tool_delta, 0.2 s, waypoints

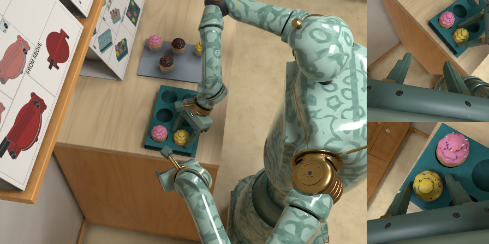R 26 1278 735, -42 86 -29, -56 0 83, 64. L -11 1168 560, -28 79 55, 89 0 46, 60. Base. Camera 1326, 2 85 53, 100 -2 0

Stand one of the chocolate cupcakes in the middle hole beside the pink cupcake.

R504501490500500501500 L500500500
